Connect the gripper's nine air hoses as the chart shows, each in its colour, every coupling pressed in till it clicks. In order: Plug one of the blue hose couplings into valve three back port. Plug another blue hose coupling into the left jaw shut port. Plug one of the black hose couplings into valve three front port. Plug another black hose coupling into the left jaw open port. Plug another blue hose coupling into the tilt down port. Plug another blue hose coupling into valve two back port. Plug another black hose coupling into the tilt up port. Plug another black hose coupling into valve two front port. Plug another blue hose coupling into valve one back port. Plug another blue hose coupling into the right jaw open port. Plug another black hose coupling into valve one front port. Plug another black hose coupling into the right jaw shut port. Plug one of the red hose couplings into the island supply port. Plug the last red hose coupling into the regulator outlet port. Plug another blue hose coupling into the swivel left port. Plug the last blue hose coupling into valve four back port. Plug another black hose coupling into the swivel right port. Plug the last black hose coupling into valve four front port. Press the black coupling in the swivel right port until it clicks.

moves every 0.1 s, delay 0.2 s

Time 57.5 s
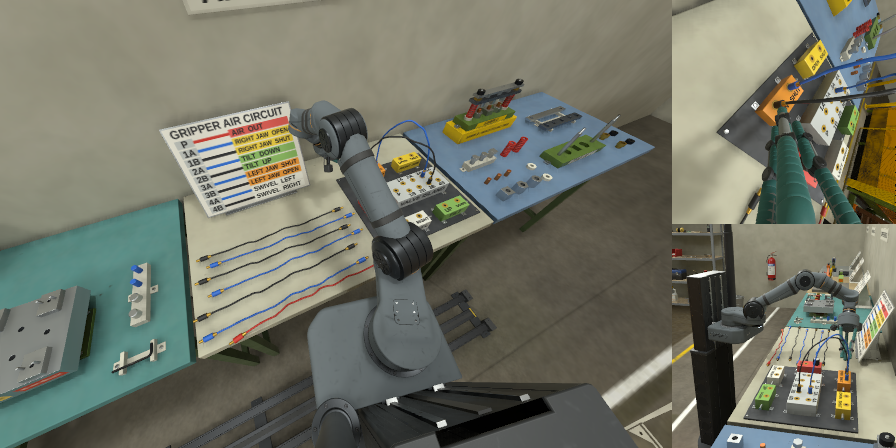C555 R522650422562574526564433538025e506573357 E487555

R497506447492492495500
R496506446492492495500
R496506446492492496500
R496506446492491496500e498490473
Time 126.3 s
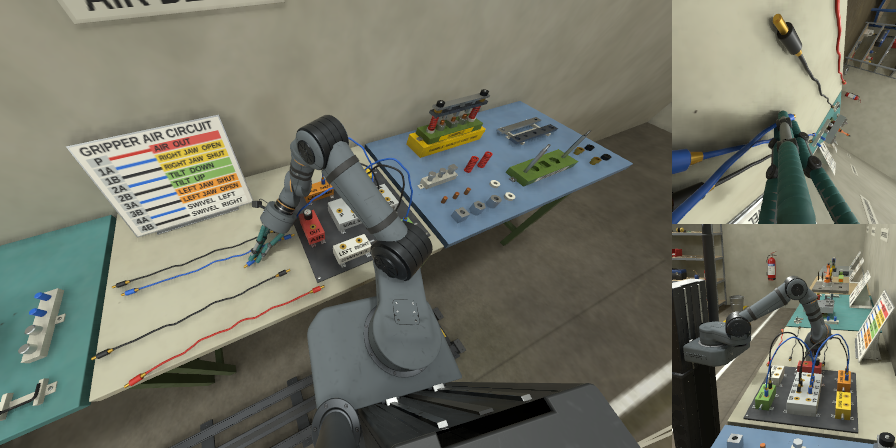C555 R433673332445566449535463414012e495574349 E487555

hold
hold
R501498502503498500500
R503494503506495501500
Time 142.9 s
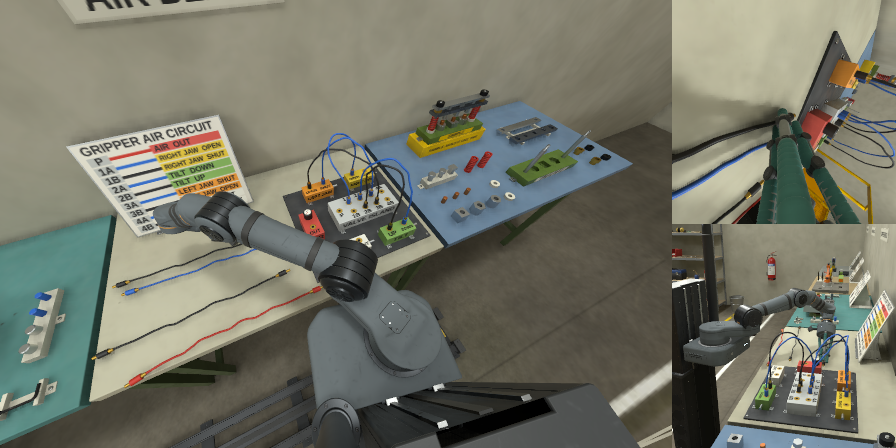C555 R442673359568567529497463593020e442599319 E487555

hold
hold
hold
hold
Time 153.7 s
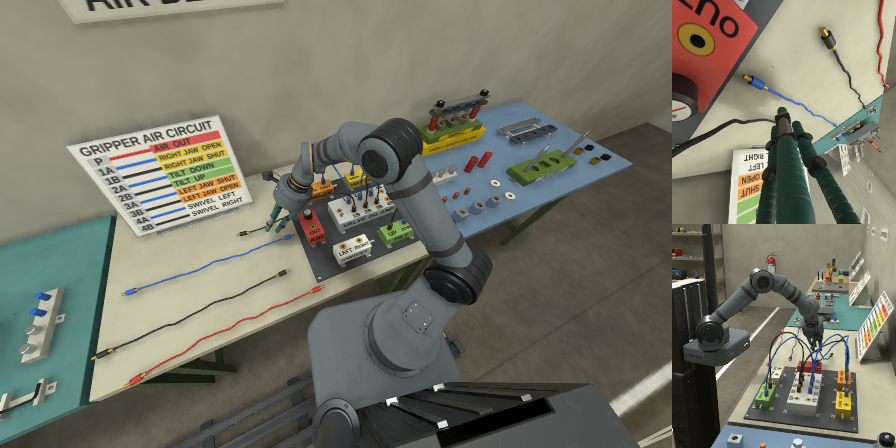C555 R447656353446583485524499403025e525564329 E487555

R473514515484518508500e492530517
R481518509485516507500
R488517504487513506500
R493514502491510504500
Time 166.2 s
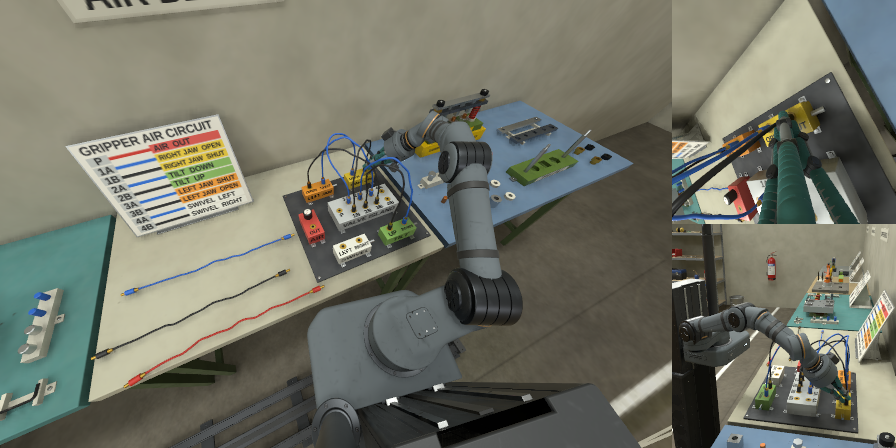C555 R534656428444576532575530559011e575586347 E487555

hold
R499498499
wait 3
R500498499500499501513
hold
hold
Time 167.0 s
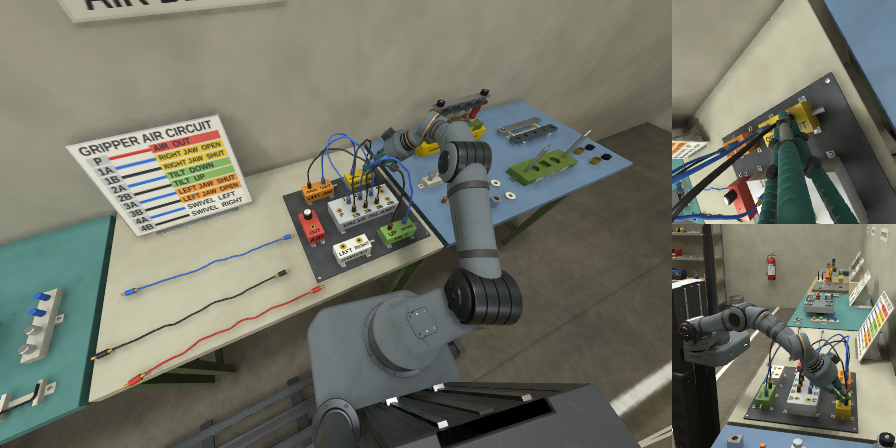C555 R534656428444577532575530559011e575586347 E487555

hold
hold
hold
R502496499499500498500
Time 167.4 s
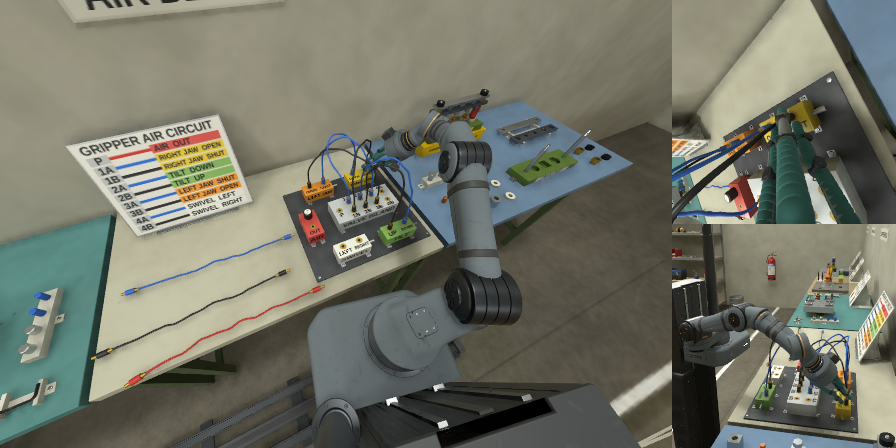C555 R534655428443576531574531560025e575586347 E487555

R507491496499498495500
R513483493500496492500
R520476489500495488500
R523469487499493485500
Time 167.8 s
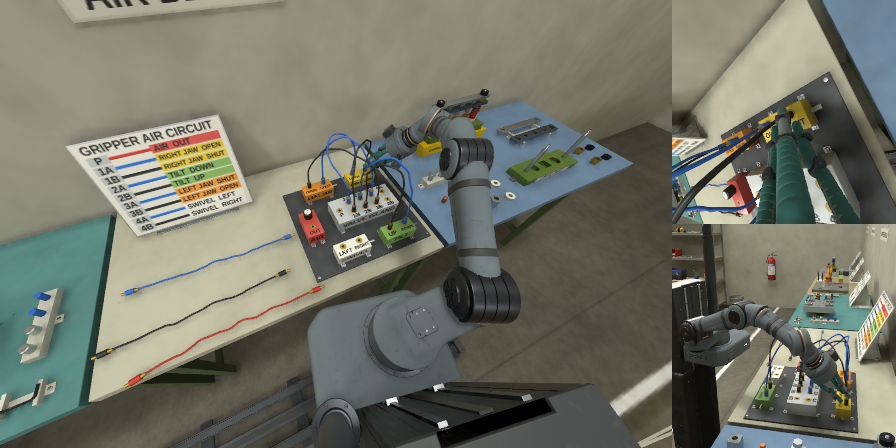C555 R536653427446578530574528560025e575584347 E487555

R523465486499492483500
R517461485498491482500
R508456482497490481500
R499452481497489480500
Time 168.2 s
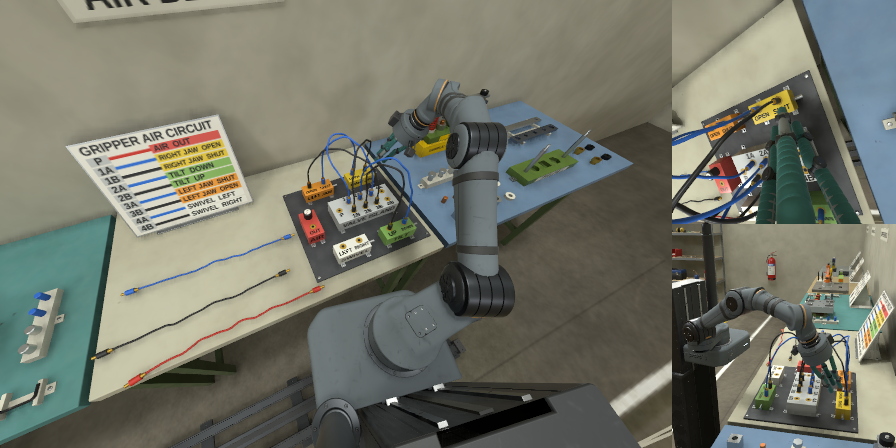C555 R546639421462589525572511569025e573573344 E487555

R494451481497488479500
R492450481496488480500
R491450480496488480500
R489453478496488479500
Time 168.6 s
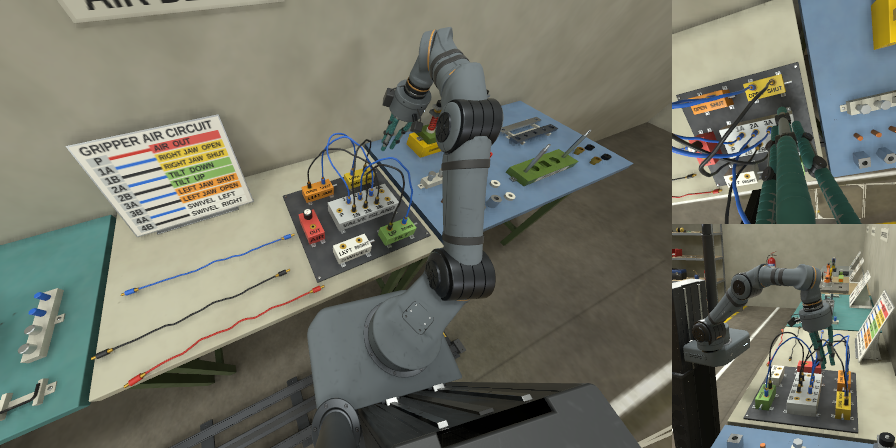C555 R546618413486597518560494580025e563561343 E487555

R485456473496488479500
R480464466496489479500
R477475460497490480500
R474488456498491483500
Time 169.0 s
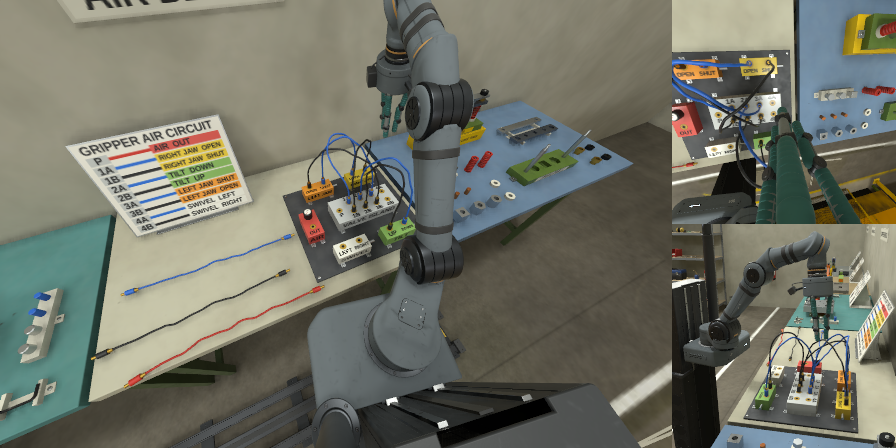C555 R541598403511598514542483589025e546553342 E487555

R472499455499493486500
R472510456499495489500
R471518457499497492500e496495475
R471522458499498494500
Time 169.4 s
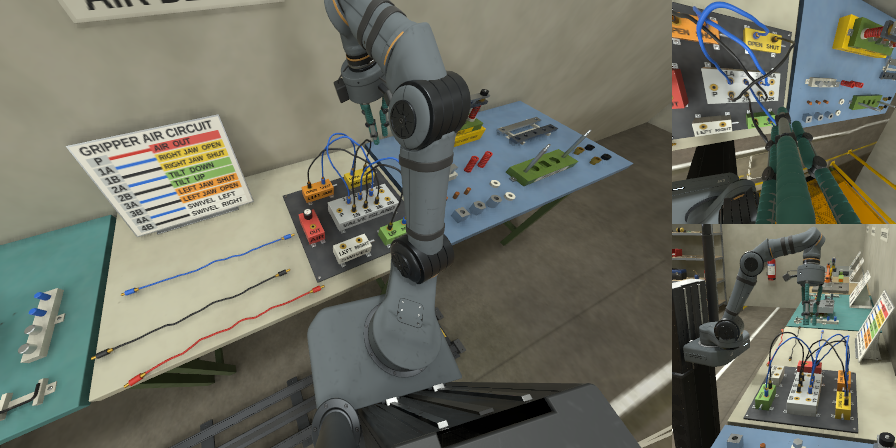C555 R530594385532593516526475593025e536546328 E487555

R473525459500498495500
R472527460500498496500
R472527460500499497500
R473527460500499497500
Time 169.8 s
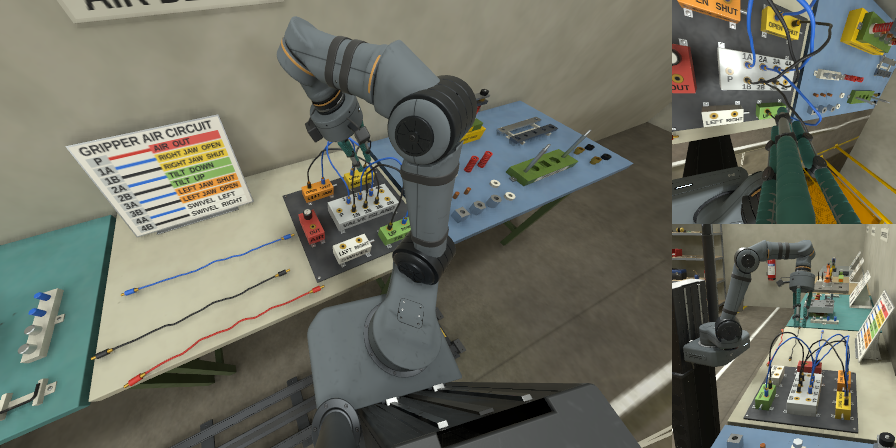C555 R519603369540590518521472594025e534544318 E487555

R473528460500499497500
R473527460500499497500
R473527460500499497500
R474527461500499497500
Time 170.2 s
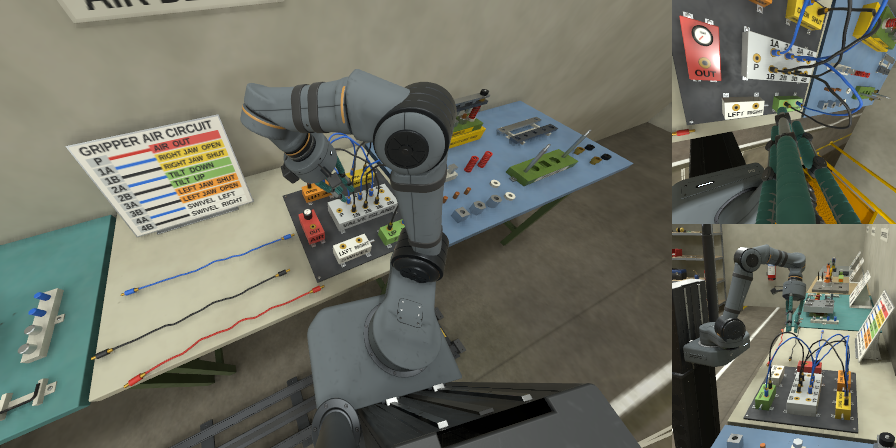C555 R508615352545587520517469594025e527544313 E487555

R474527461500499497500
R474527461500498496500e467515488
R473526460500498496500
R474527460500499497500
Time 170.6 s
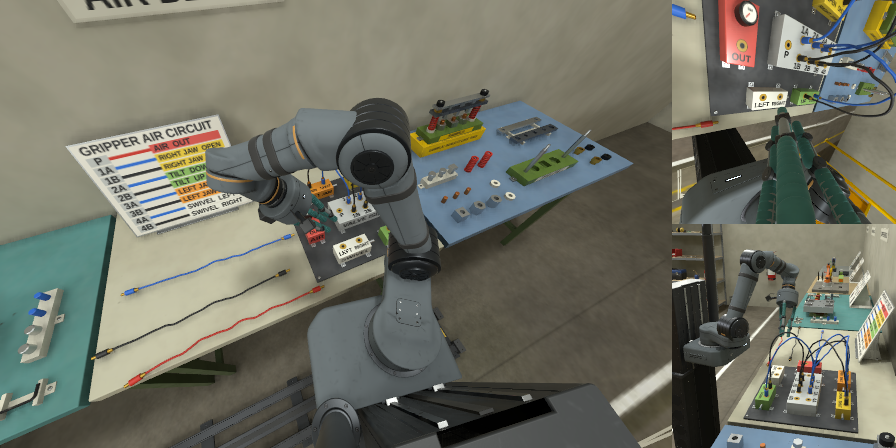C555 R495628333551583523513466593025e514547310 E487555

R473527461500499497500
R473527461500499497500
R473527461500499497500
R476528464500498497500
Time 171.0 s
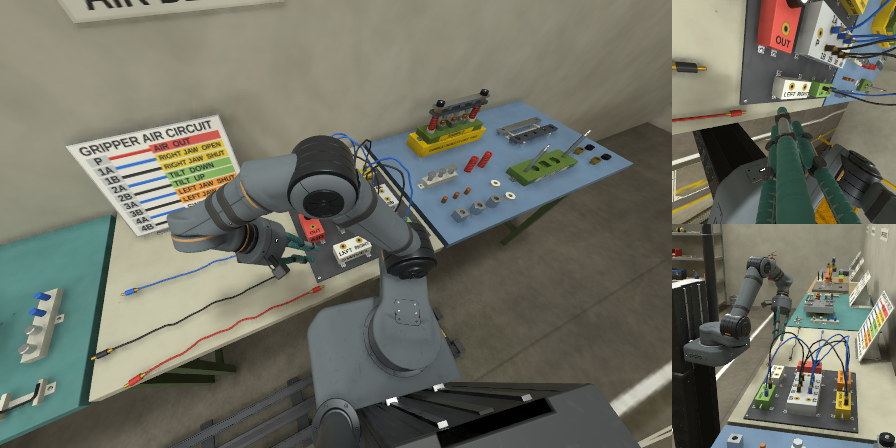C555 R484639316557578525508464593025e497555303 E487555

R480531469500498496500
R487535477500497494500
R495537488500497493500
R501533496499497493500
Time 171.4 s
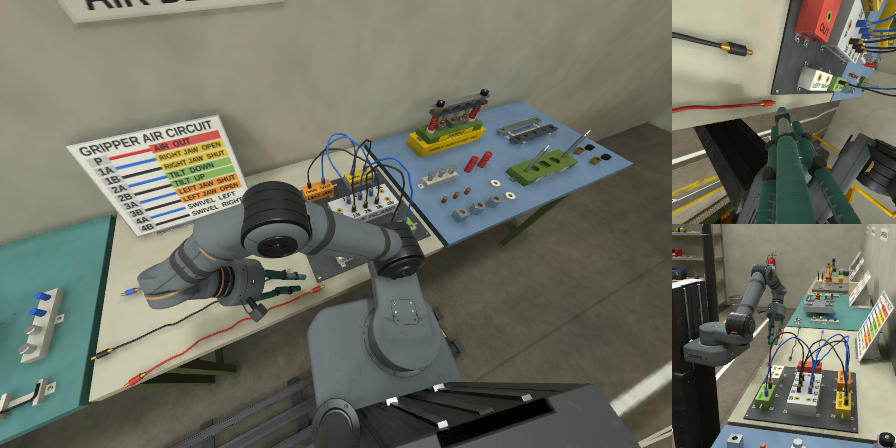C555 R474652301562574528503462592025e480566294 E487555

R503526501498497495500
R502516502499498497500
R501507501
hold
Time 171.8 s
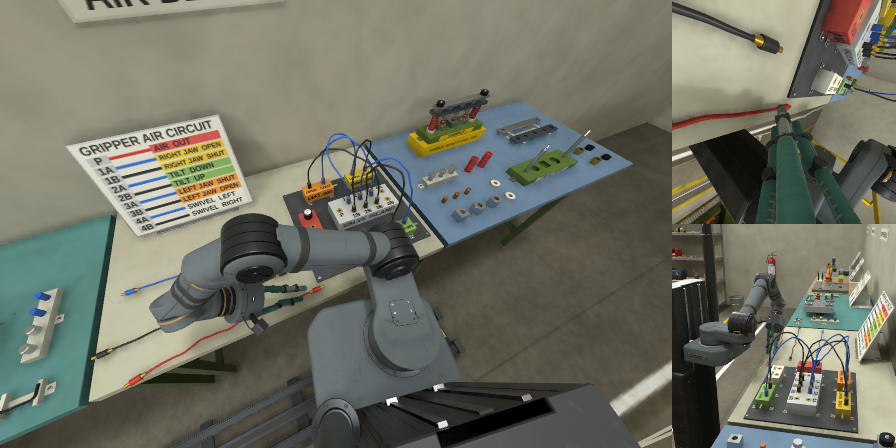C555 R475665299568567531495462593025e469578289 E487555

hold
hold
hold
R505502503499501500496
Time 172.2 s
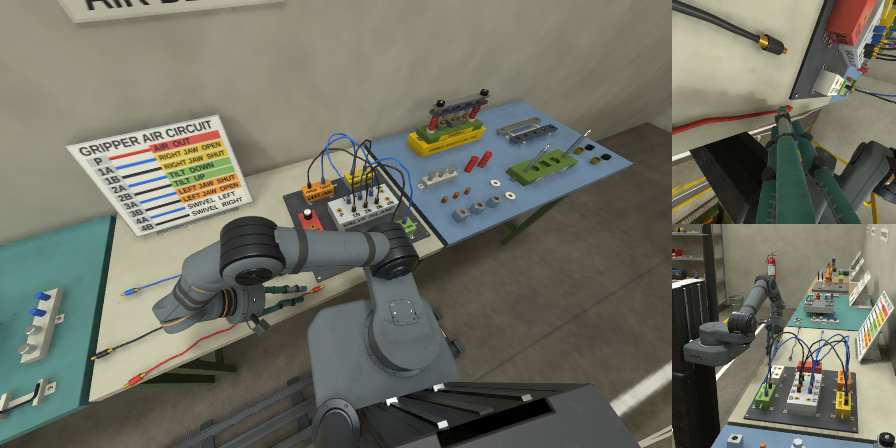C555 R475666299568567531494463593025e469580289 E487555

R511505505499502500500
R515508507500502501500
R515510507500502501500
R512510506
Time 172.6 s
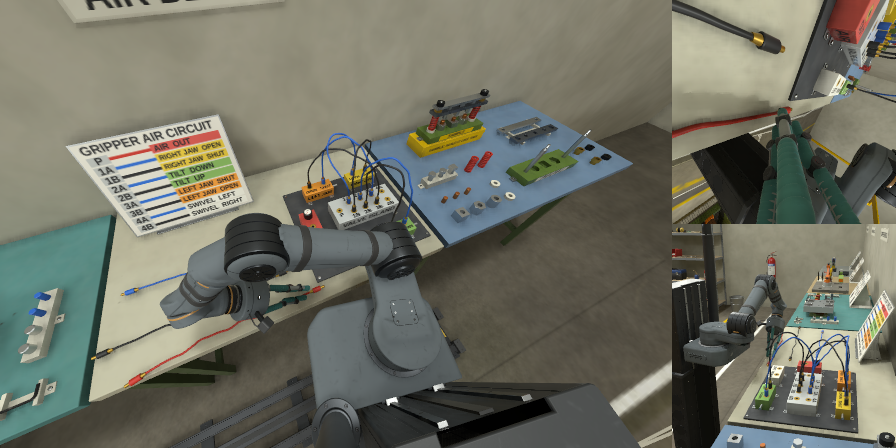C555 R478667301568567530496463593021e470580290 E487555

R508510504
R504508501
R501505500
R500502500
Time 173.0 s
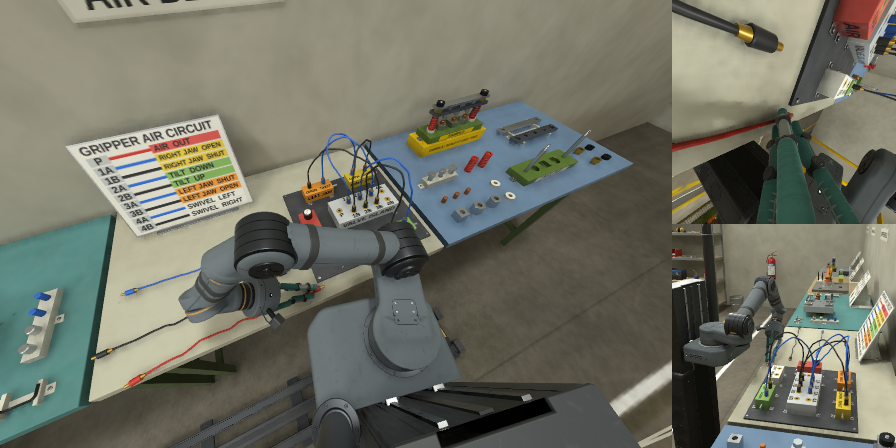C555 R483672303568567529497463593021e473581291 E487555

hold
R500501501500500500490
R500501501500500500490
R500501501500500500490
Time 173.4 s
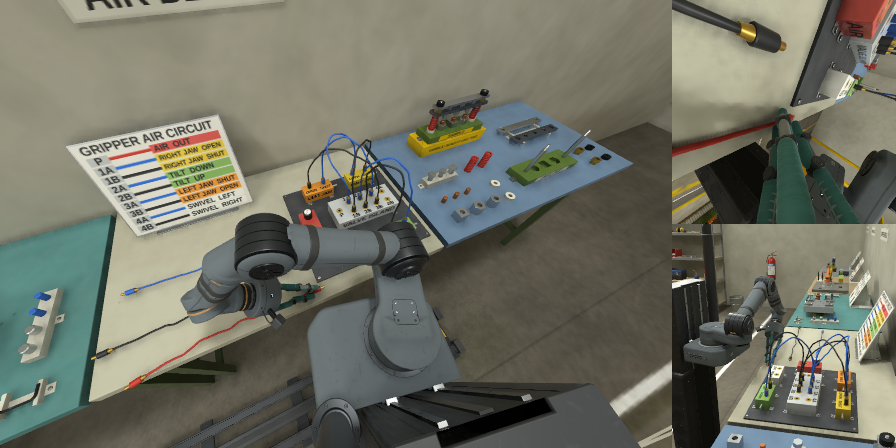C555 R483672303568567529497463593021e473581291 E487555

R500501500500500500484
hold
hold
hold
